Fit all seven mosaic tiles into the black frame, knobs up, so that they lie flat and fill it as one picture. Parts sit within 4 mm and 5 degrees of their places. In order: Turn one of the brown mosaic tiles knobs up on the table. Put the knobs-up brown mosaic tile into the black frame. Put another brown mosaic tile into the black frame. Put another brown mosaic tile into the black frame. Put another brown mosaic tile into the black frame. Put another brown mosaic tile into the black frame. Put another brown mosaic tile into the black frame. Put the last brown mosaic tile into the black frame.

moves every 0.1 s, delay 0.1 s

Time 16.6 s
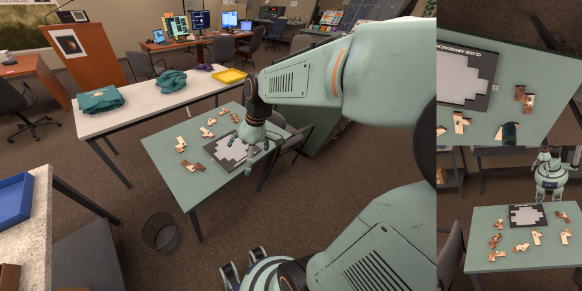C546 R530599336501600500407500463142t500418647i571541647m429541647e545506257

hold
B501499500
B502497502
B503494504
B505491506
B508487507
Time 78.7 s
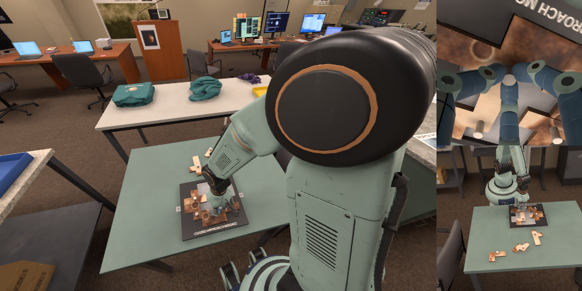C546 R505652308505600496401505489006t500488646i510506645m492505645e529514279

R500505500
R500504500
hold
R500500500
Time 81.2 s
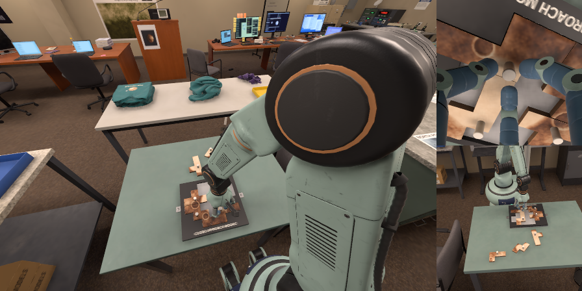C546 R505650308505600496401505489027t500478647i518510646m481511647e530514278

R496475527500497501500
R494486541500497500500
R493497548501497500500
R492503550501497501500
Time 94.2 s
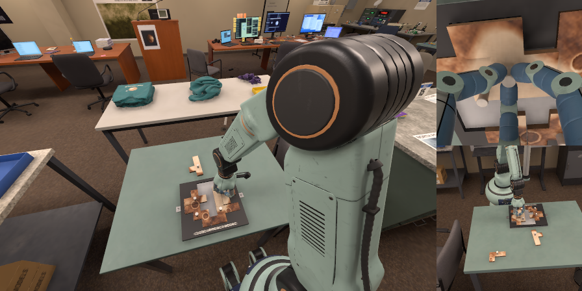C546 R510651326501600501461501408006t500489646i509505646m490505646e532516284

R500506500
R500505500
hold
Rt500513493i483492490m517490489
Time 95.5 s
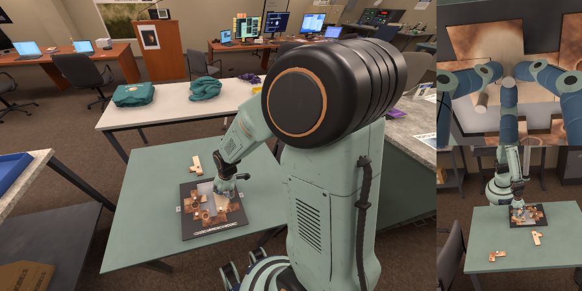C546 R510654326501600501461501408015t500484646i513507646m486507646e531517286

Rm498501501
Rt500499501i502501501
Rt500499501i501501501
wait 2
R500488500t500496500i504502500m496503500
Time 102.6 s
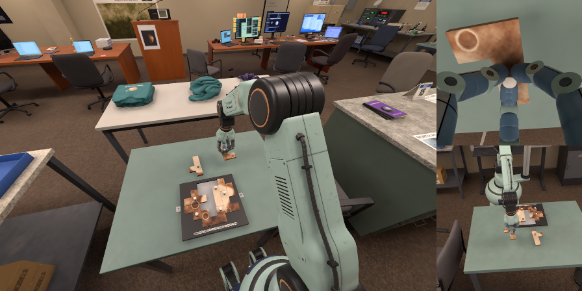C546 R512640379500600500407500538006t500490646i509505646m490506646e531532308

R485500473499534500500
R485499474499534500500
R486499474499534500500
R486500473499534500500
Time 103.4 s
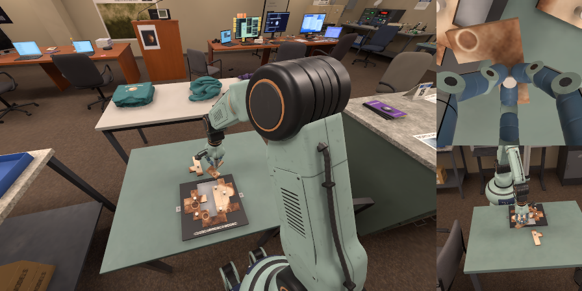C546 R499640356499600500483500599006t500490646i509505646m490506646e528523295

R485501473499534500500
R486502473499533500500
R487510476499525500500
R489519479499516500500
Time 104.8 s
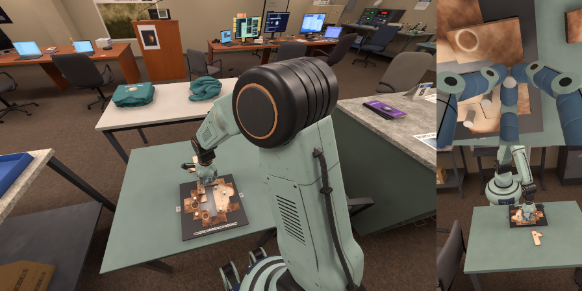C546 R489650339499600499546501589006t500490646i509505646m490506646e522523292

R501502500
R500504500
R500505500
R500505500
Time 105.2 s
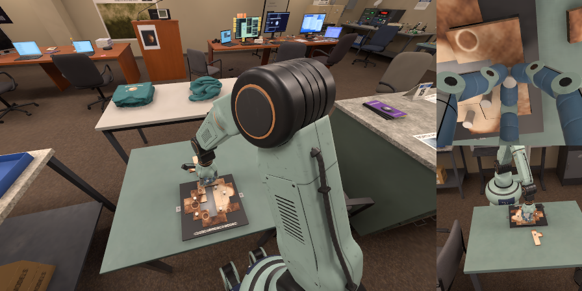C546 R490651339500600499546501589006t500490646i509505646m490506646e522523293

R500505500
R500505500
hold
hold
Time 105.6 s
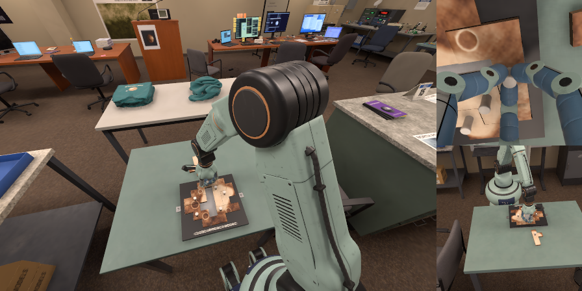C546 R490653339500600499546501589006t500490646i509505646m490506646e521524294

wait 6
Rt500510494i486492491m514491491
Rt500502499i497499499m503498499
Rt500498500i501501500m499501500
Rt500497500i503502500m497502500
Rt500495500i505503500m496503500
Rt500494500i505503500m495503500
Rt500496500m497501500
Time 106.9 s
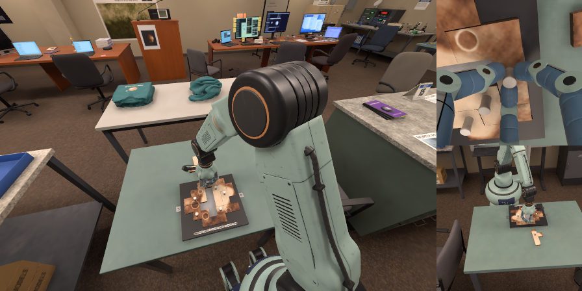C546 R490653339500600499546501589013t500486646i513507646m487508646e521524294

Rm499500500
hold
hold
R500488500t500493500i506503500m494504500
R499477502
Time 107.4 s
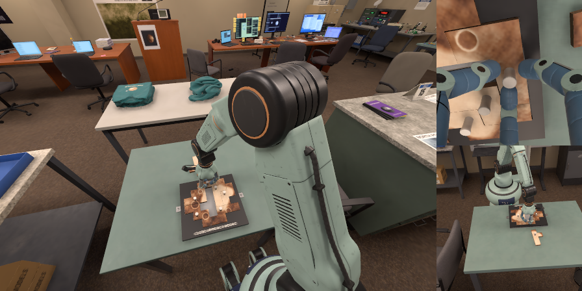C546 R490654339500600499546501589021t500482646i516509646m484509646e521524294

R495473510500501500500
R489476520500502500500
R483489531500502500500
R480502538500502500500
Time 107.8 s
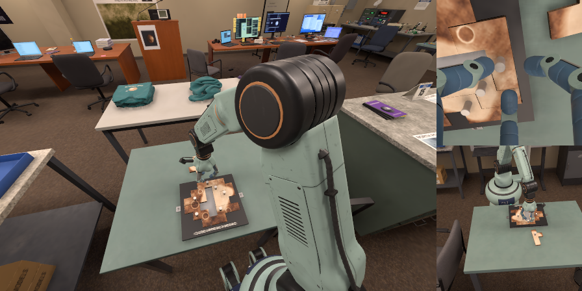C546 R487643343500600499547501588034t500475646i522512646m478513646e523522291

R479509540500502500500
R481510536501502500500
R484510530501502500500
R488508523
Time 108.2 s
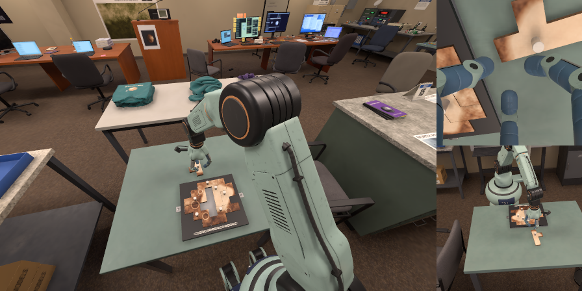C546 R479645359500600499550501587034t500475646i522512646m478513646e517532301

R494505513501501500500
R498501504
hold
hold
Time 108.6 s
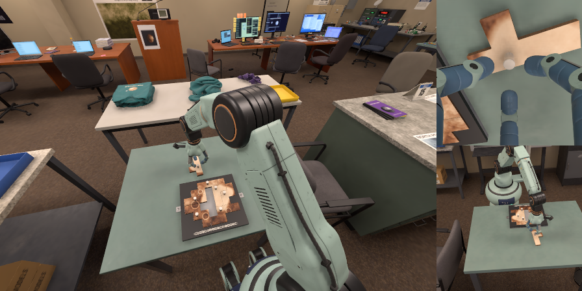C546 R476648366500600499551500586034t500475646i522512646m478513646e514537305

R499509500
R499517500
R499518500t500504499i494497498m506497498
R500513500t500502500i498499500m502499500
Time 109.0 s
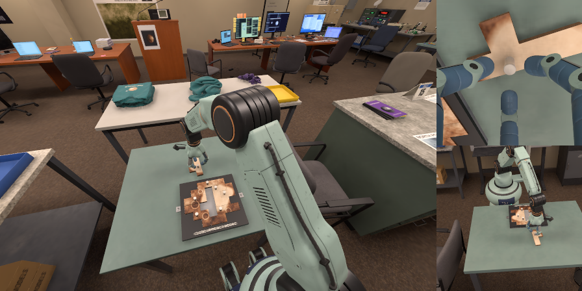C546 R475651366500600500551500586034t500475646i522512646m478513646e514538306

R500506500t500506498i492496497m508495497
Rt500498501i501501501m498501501
Rt500505498i493496497m506496497
Rt500501502i499500502m500500502
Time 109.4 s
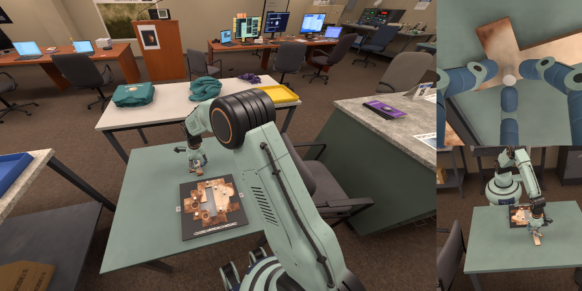C546 R475654366500600500551500586024t500479645i517510645m483510645e513540307

Ri499499502
Rt500502501i500500502m500500502
Rt500505500i497498501m503498501
Rt500505500i495497500m504498500
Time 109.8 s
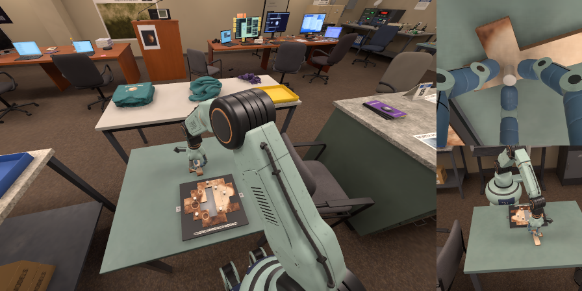C546 R475654366500600500551500586020t500482647i515509647m484509646e513540307

R500501500t500505500i495497500m504498500
Rt500505500i495497500m505497500
Rt500505500i495497500
Rt500503498i494497497m505497497
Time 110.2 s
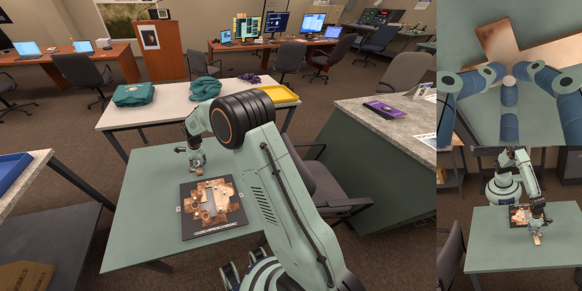C546 R475655366500600500551500586010t500487647i511506648m488507647e513540308

Rt500510494i486492490m513492491
Rt500516490i478487483m521488484
Rt500518489i477487482m523487483
R500498500t500517490i478488484m522488485
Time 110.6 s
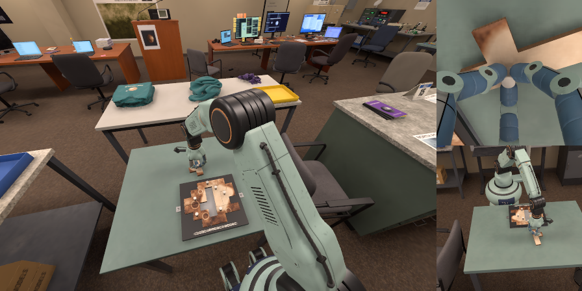C546 R475655366500600500551500586006t500489646i509504646m489506645e513540308

R500493500
R500486500
R500478500
R500474500
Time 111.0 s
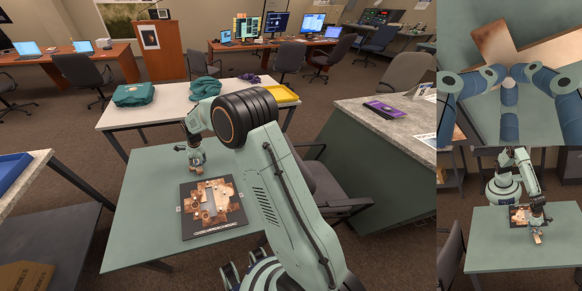C546 R475650366500600500551500586006t500489645i509504646m490506645e513539307

R500482500
hold
hold
hold
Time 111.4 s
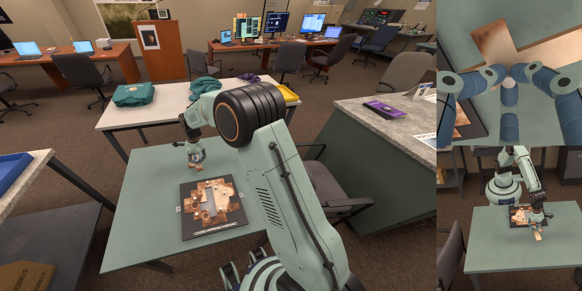C546 R475644366500600500551500586006t500489645i509504646m490506645e515535304

R505496489500501500500
R509491477500502500500
R513489466501503501500
R516490459501504500500
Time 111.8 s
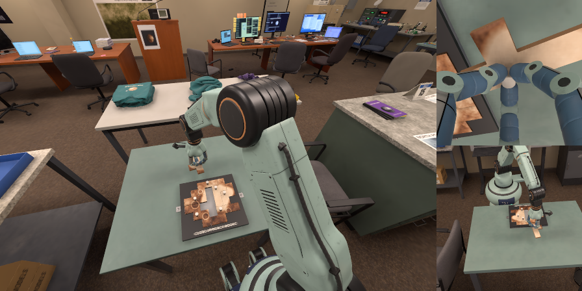C546 R478642359500600500553500585006t500489645i509504646m490506645e517531301

R518494454500504500500
R518497452500504500500
R518499453500505500500
R518500453500505500500i478489484m521487485
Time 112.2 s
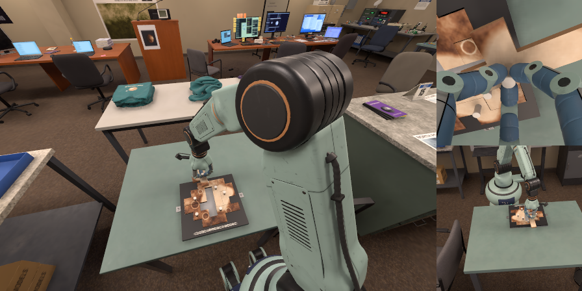C546 R485640339499600502558499581006t500489645i509504646m490506645e523520288

R518500453499504500500
R517502455499504500500
R514511464
R510519474500502499500
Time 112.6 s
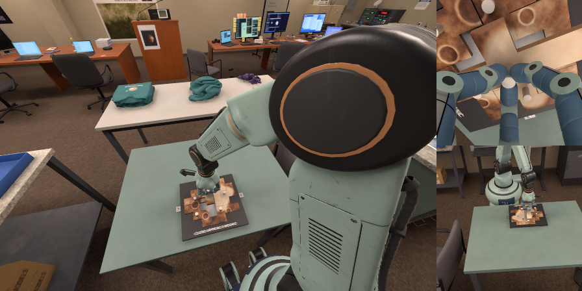C546 R492641320499600503563499578006t500489645i509504646m489506645e530513277

R505522486
R502520495
R501512499
hold
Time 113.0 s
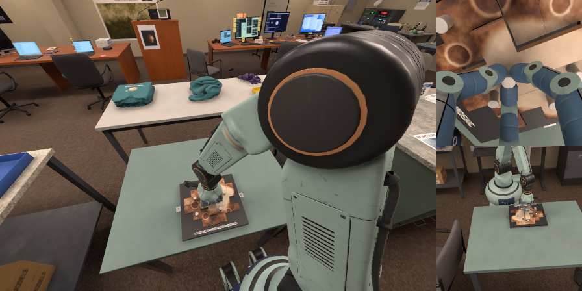C546 R495650314500600503564498577006t500489645i509504646m489506645e528514278

hold
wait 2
R500500500
R501501500
R501502499
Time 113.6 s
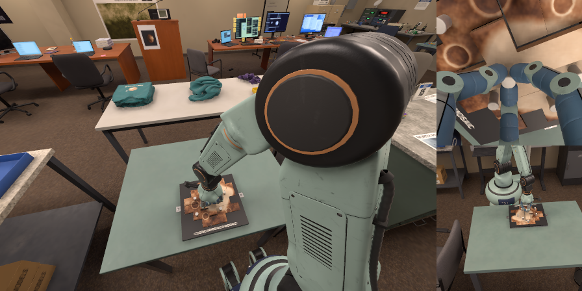C546 R495650314500600502564498577006t500489645i509504646m489506645e527515279

R501502500
R500503500
R500505500
R500506500
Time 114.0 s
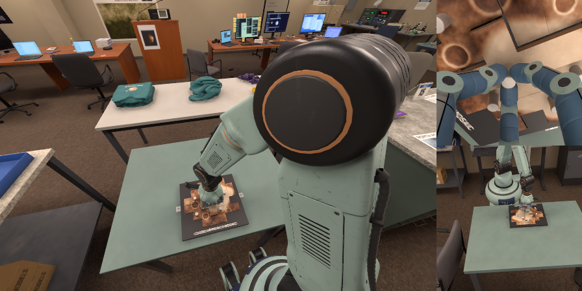C546 R495651314500600502564498577006t500489645i509504646m489506645e527515280

R500506500
R500504500
R500502500
R500500500
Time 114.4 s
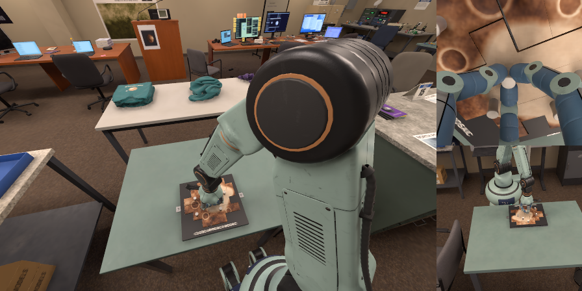C546 R495654314500600502564498577006t500489645i508504646m489506645e525516281

hold
hold
Ri478490485m521486485
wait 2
Rt500512493i484493490m515490490
Rt500504499i495498498m505497498
Rt500499500i501501500m499501500
Rt500497500i503502500m497502500
Rt500496499i503502499m497502499
hold
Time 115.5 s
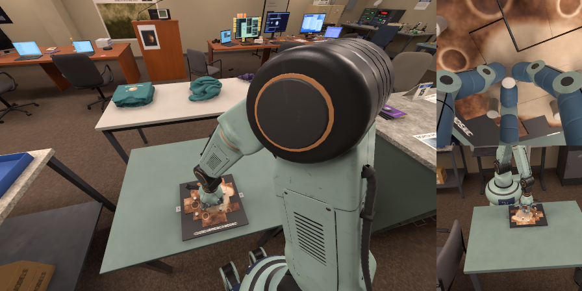C546 R495654314500600502564498577011t500486646i511506646m487507646e525516281

Rt500498500i504502500m499501500
Rt500498501i504502501m499501501
Rt500498501i503502501m499501501
Rt500498501
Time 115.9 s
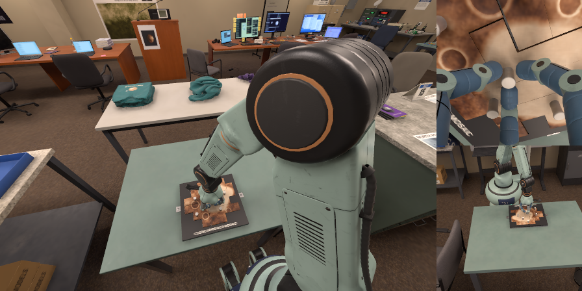C546 R495654314500600502564498577018t500483646i515508646m485509646e525516281

hold
hold
R500488500t500492500i507504500m493504500
R500474501t500480500i517510500m483510500
R500463503
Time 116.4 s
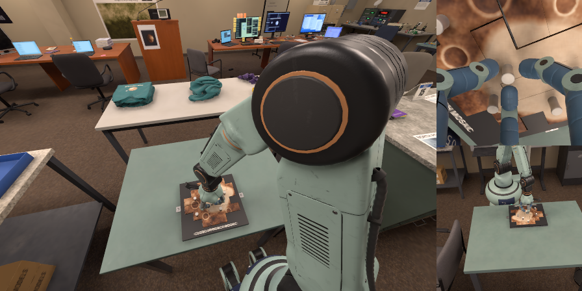C546 R495650314500600502564498577028t500477647i519511646m481511646e527515280

R501458508t500489500
R503458519
R504462528
R505466534
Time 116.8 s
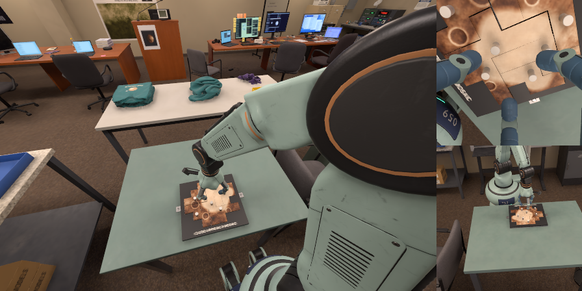C546 R496632320499600503564498577058t500462647i532518646m468519646e535510271

R505469537
R505470538
R505471537
R505475532
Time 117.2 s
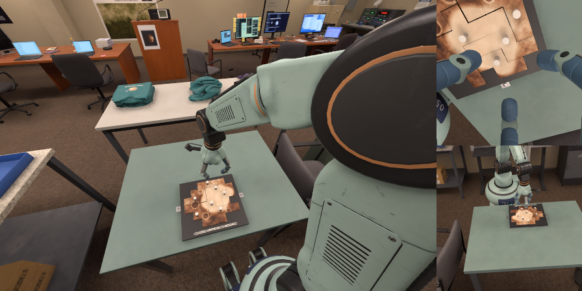C546 R498619335500600502564499577059t500462647i532519646m468519646e537510271

R504479527
R502488516
hold
R500500500
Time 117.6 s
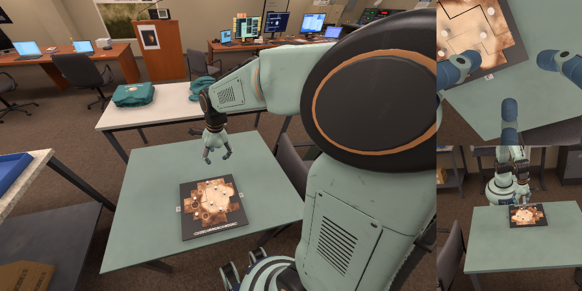C546 R500611345500600502564499577059t500462647i533519646m468519646e536511274

hold
hold
hold
hold
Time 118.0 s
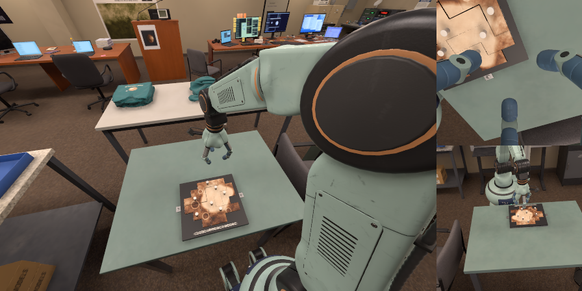C546 R500611345500600502564498577059t500462647i533519646m468519646e536511274

hold
hold
hold
hold
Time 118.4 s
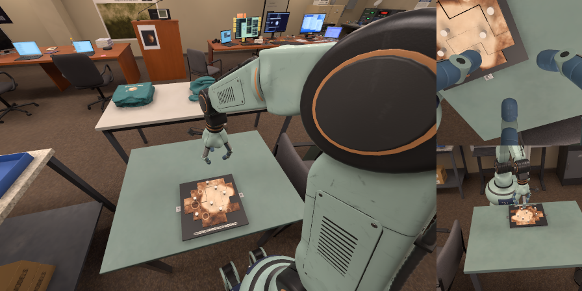C546 R500611345500600502564498577059t500462647i533519646m468519646e536511274

hold
hold
hold
hold
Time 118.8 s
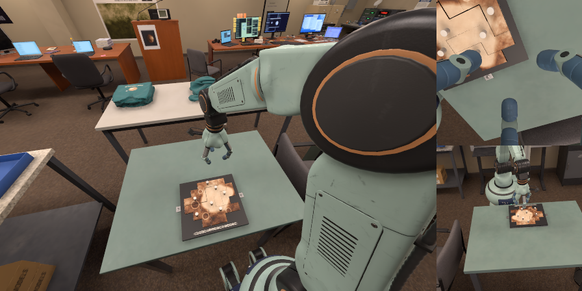C546 R500611345500600502564498577059t500462647i533519646m468519646e536511274

done
